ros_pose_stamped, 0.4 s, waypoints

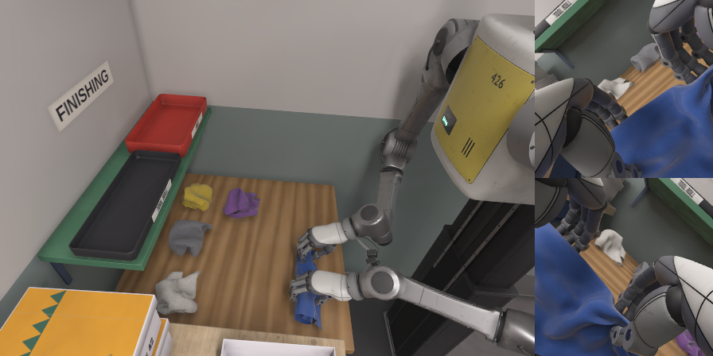R 378 11 73, 34 0 -94, 93 17 33, 14, tips 16 35 134, 25 67 135, 7 63 134, -12 61 131. L 385 141 75, 33 0 -94, -93 16 -33, 50, tips 13 -17 134, 25 -84 136, 6 -83 135, -11 -81 131. Base. Camera 495 572 885, 3 -75 -66, -100 -8 4
right_pose: {position: {x: 0.3785, y: 0.0113, z: 0.0731}, orientation: {x: 0.635, y: 0.753, z: 0.109, w: 0.131}}
right_gripper: {position: 0.0137}
right_thumb: {thumb_x: 0.0160, thumb_y: 0.0350, thumb_z: 0.1338}
right_index: {index_x: 0.0245, index_y: 0.0667, index_z: 0.1353}
right_middle: {middle_x: 0.0068, middle_y: 0.0630, middle_z: 0.1344}
right_ring: {ring_x: -0.0115, ring_y: 0.0608, ring_z: 0.1312}
left_pose: {position: {x: 0.3851, y: 0.1413, z: 0.0751}, orientation: {x: -0.637, y: 0.752, z: -0.108, w: 0.130}}
left_gripper: {position: 0.0505}
left_thumb: {thumb_x: 0.0131, thumb_y: -0.0170, thumb_z: 0.1340}
left_index: {index_x: 0.0248, index_y: -0.0843, index_z: 0.1356}
left_middle: {middle_x: 0.0064, middle_y: -0.0831, middle_z: 0.1352}
left_ring: {ring_x: -0.0112, ring_y: -0.0814, ring_z: 0.1311}
base: {forward: 0.0000, left: 0.0000, turn_left: 0.000}

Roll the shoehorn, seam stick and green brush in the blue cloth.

right_pose: {position: {x: 0.3905, y: 0.0114, z: 0.0881}, orientation: {x: 0.627, y: 0.742, z: 0.154, w: 0.183}}
right_gripper: {position: 0.0000}
right_thumb: {thumb_x: 0.0160, thumb_y: 0.0390, thumb_z: 0.1328}
right_index: {index_x: 0.0245, index_y: 0.0647, index_z: 0.1343}
right_middle: {middle_x: 0.0068, middle_y: 0.0628, middle_z: 0.1342}
right_ring: {ring_x: -0.0115, ring_y: 0.0598, ring_z: 0.1312}
left_pose: {position: {x: 0.3977, y: 0.1424, z: 0.0926}, orientation: {x: -0.626, y: 0.741, z: -0.156, w: 0.186}}
left_gripper: {position: 0.0354}
left_thumb: {thumb_x: 0.0139, thumb_y: -0.0300, thumb_z: 0.1323}
left_index: {index_x: 0.0245, index_y: -0.0760, index_z: 0.1345}
left_middle: {middle_x: 0.0065, middle_y: -0.0792, middle_z: 0.1350}
left_ring: {ring_x: -0.0112, ring_y: -0.0799, ring_z: 0.1307}
